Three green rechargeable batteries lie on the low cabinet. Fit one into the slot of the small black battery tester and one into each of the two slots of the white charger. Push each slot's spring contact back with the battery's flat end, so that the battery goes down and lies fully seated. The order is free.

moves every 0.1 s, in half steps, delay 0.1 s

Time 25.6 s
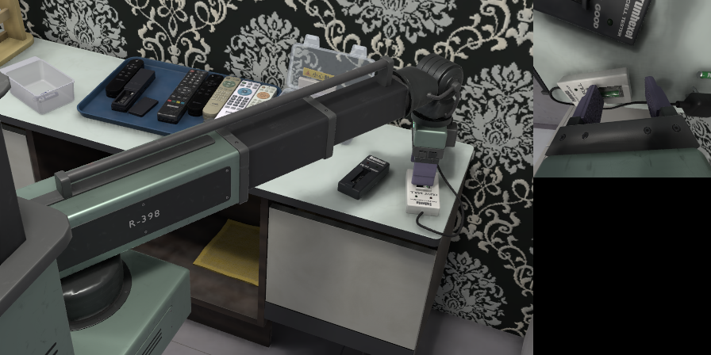C538 R578710531500600494515505599066e558662520

R500462500e501462493
R500472500e500472496
hold
hold
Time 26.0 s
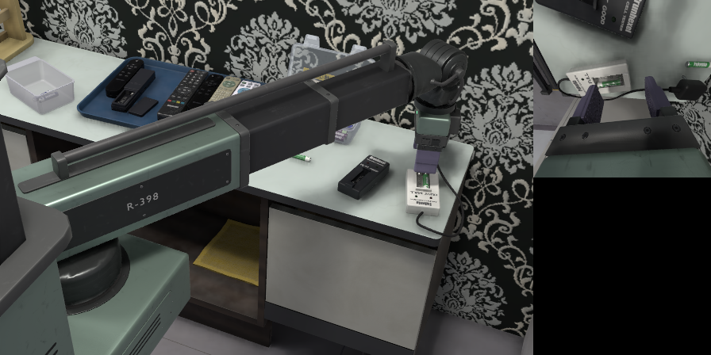C538 R578703531500600497515503599066e558655518

hold
hold
R503500523500504500495
R505500552502508499500
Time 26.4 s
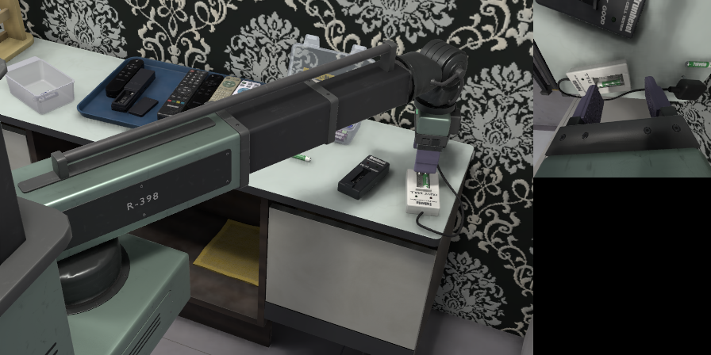C538 R578704531500600497516503599066e558655518

R508500578503512501500
R512500594503516501500
R514500602502518499500
R512500598504518498500
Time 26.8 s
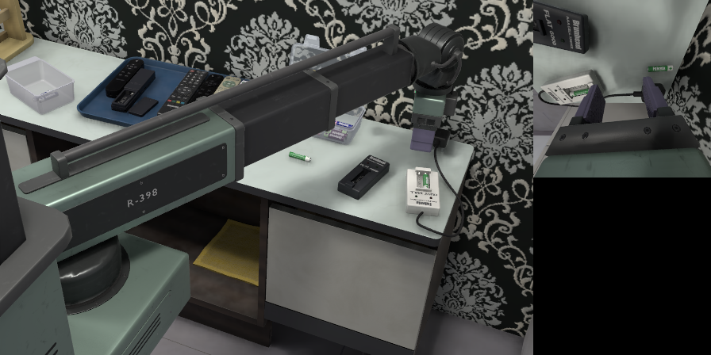C538 R580704550499600498526502597061e561655532

R508500575504512498500
R504500546502508499500
R502500521
R502500508
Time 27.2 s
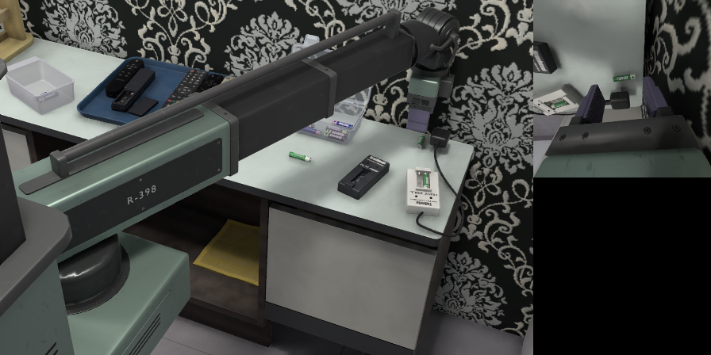C538 R582704564500600500534500594061e563655547

hold
hold
hold
R500504500
R500518500e500518500
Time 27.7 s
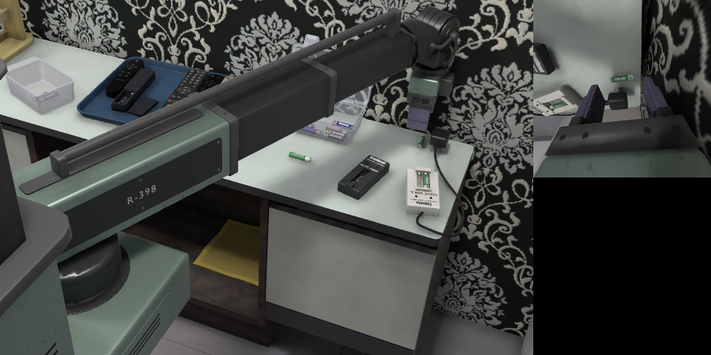C538 R582704564500600500534500594061e563655548

R500536500e500534500
R500548500e500544500
R500548500e500544500
R500542500e500542500
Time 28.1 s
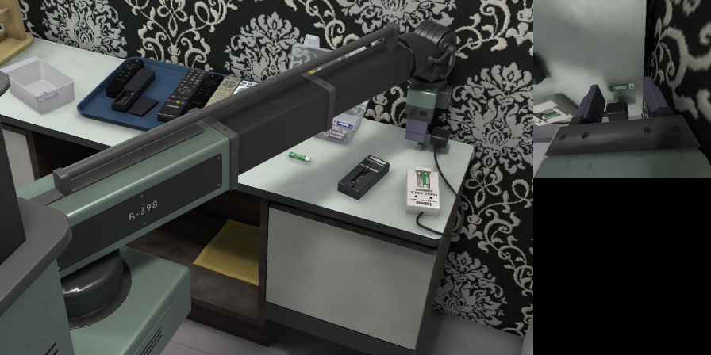C538 R582712564500600500534500594061e563662548

R500528500e500528500
hold
hold
R500498500500500500480
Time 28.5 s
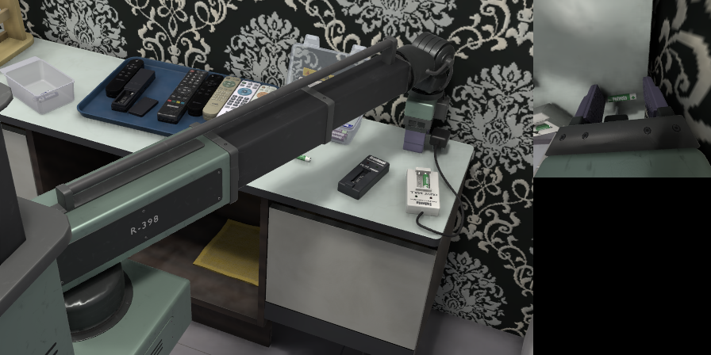C538 R582716564500600500534500594061e563668548

hold
hold
hold
hold
hold
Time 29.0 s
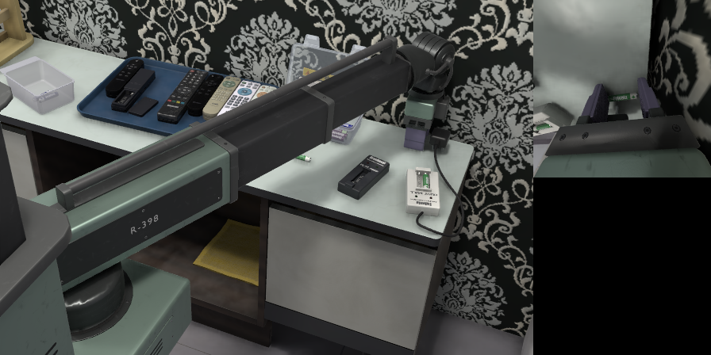C538 R582716564500600500534500594044e563668548

hold
R500500500500500500495
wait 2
R500498500
R500486500e500486500
R500468500e500470500
R500456500e500458500
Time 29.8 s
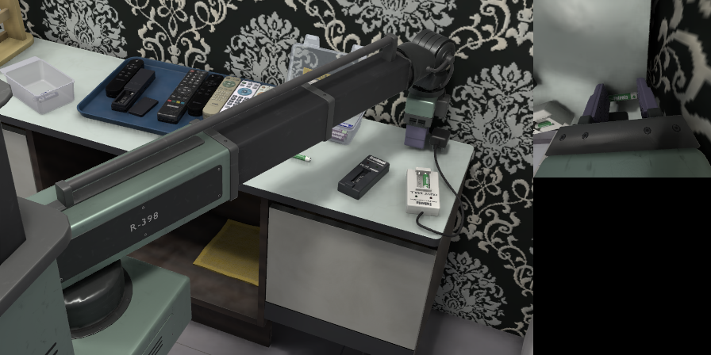C538 R582714564500600500534500594044e563666548

R500452500e500456500
R500460500e500460500
R500474500e500474500
R500490500
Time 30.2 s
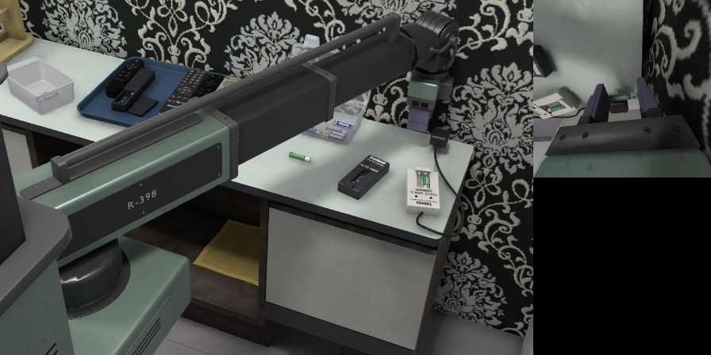C538 R582705564500600500534500594044e563657548

hold
hold
R485500485502504499500
R467500468504508500500
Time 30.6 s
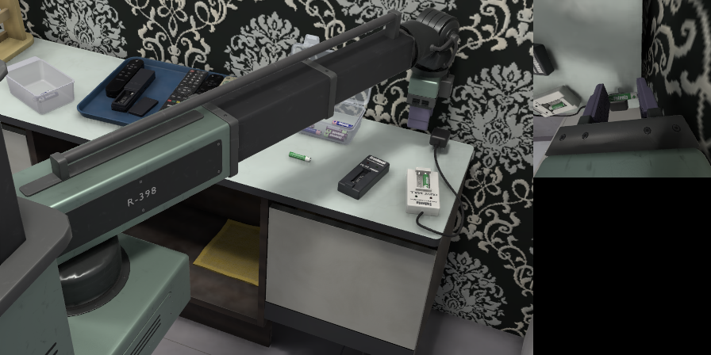C538 R581704563501600500536499593044e562656546

R451500451506512499500
R441500441505514497500
R437500436505516497500
R437500436505516497500
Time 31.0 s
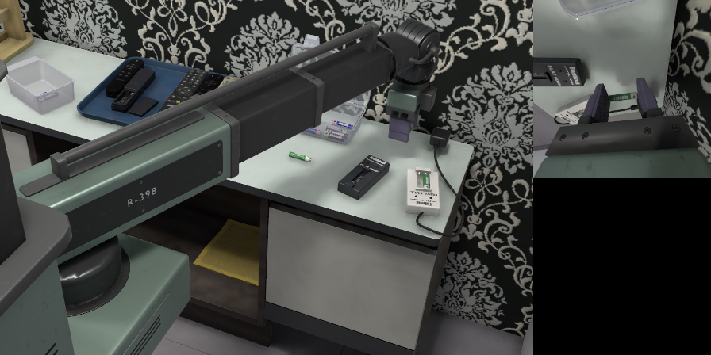C538 R568704551503600505545494589044e549656532

R437498436507514496500
R437498438507514496500
R442498443505514497500
R450500449504512498500
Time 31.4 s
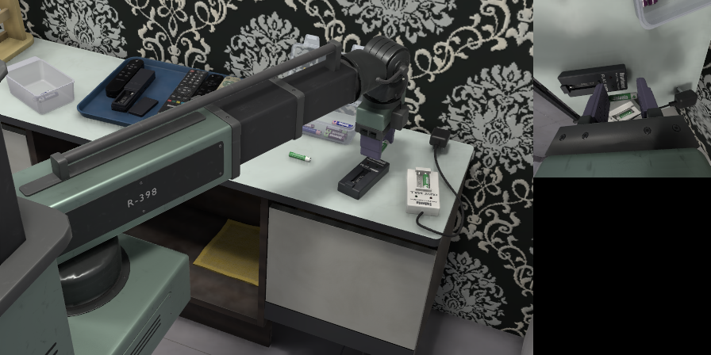C538 R556704539506599509554489584044e536656520

R461500462504510498500
R472500474502506499500
R485500485502504499500
R494500494500502500500
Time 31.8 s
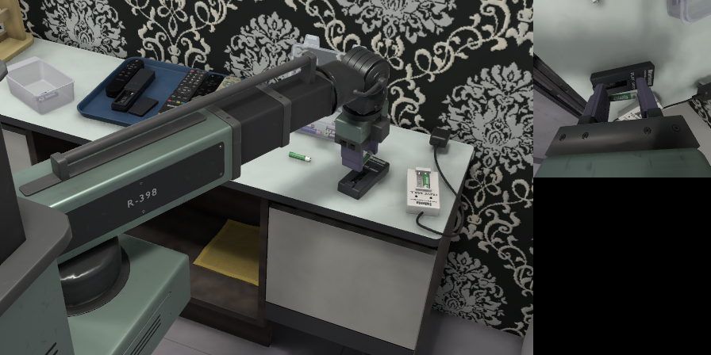C538 R549704531508599511559486580044e526656510

hold
hold
R499500498
R498500496500502500500
hold
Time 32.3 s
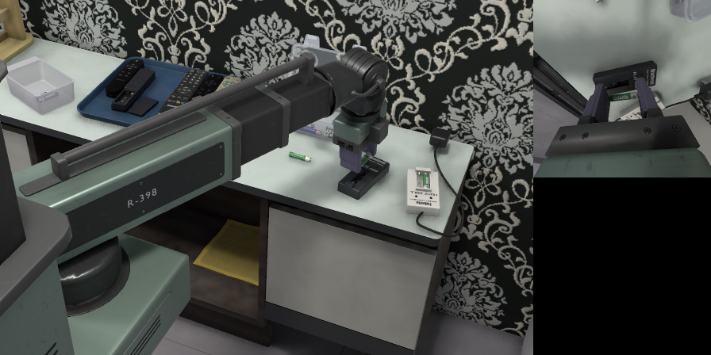C538 R548704530508599511559486579044e525656509

hold
hold
R500504500
R500516500e498516501
R500528500e498528501
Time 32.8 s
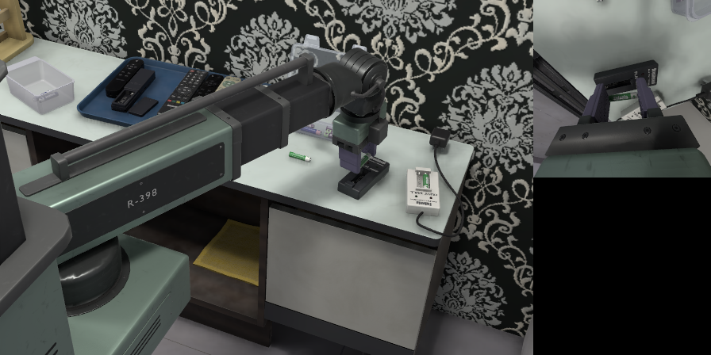C538 R548704530508599511560486579044e525656508

R500530500e500530500
R500520500e500520500
hold
hold
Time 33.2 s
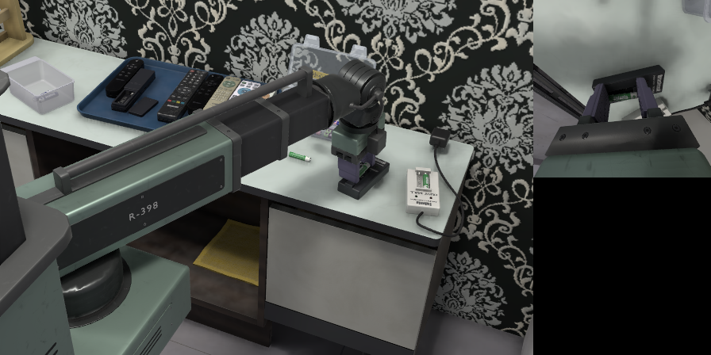C538 R548710530508599511560486579044e525661508

hold
hold
R500500500500500500510
R500500500500500500504
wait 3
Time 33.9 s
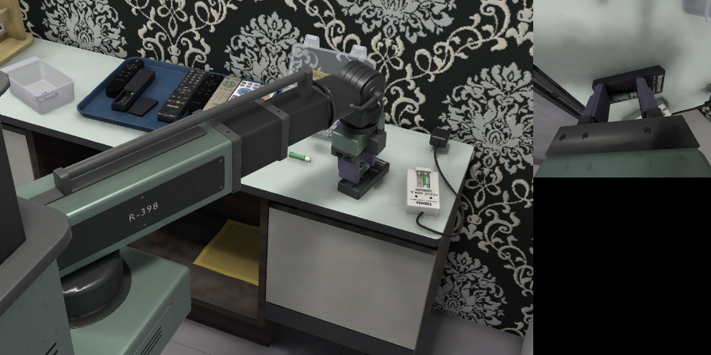C538 R548710530508599511560486579044e525661508

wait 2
R500498500
R500490500e498490501
R500482500e498482501
R500486500e500486500
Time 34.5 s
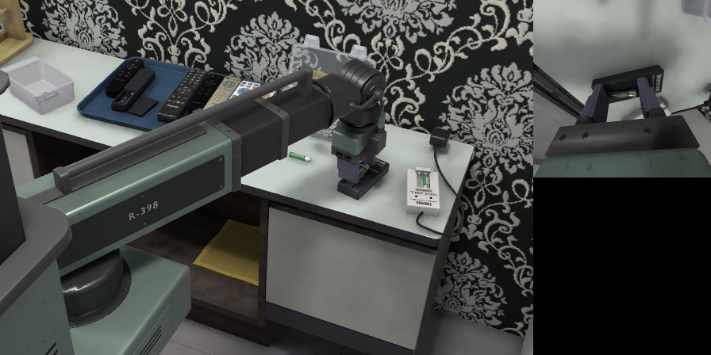C538 R548708530508599511560486579048e525659509

hold
hold
R498500496504500498531
R497498490504502495500
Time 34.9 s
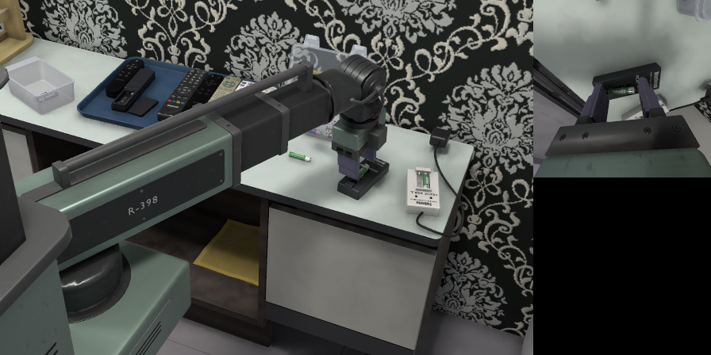C538 R548707530508599511560486579048e525659508

R495498487506502494500
R495498487506500494500
R497498490504500495500
R499498494
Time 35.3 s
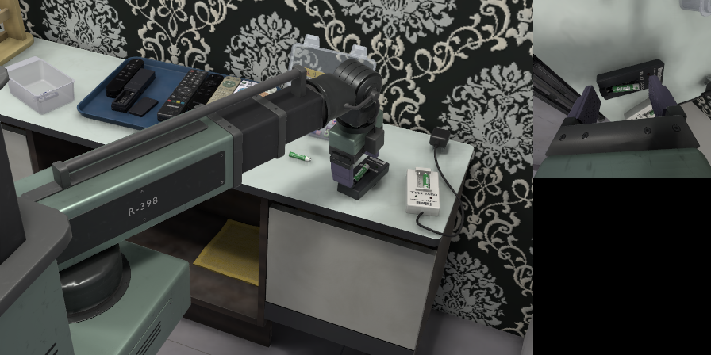C538 R547707527512598515560481578079e522659504

hold
hold
hold
R500504500
R500514500e499514498
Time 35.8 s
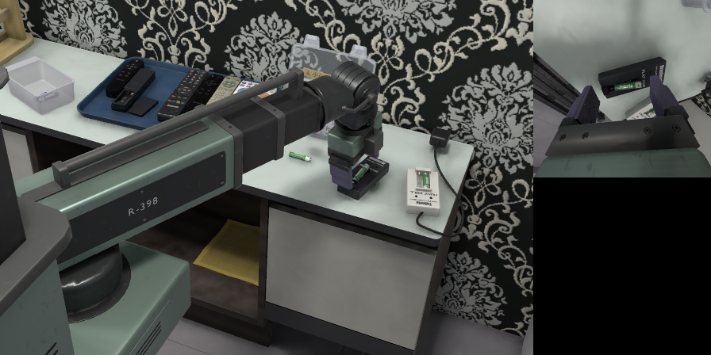C538 R547707527513598516560479578079e522659503

R500524500e499524498
R500524500e499524498
R500514500e499514498
hold
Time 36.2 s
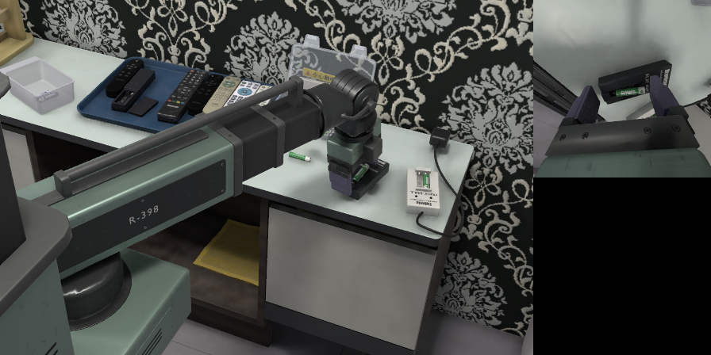C538 R547711527513598516560479578079e522663503

hold
R500498500500500500475
hold
R500500500
hold
